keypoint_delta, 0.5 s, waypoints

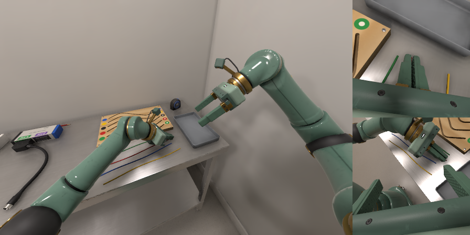R 79 206 320, -74 66 -8, 7 19 98, 110. L -28 387 404, 59 65 48, 64 -1 -77, 3. Camera 402, 0 57 82, 100 0 0

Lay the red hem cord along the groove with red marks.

R500500500 L482455489510488503504488509
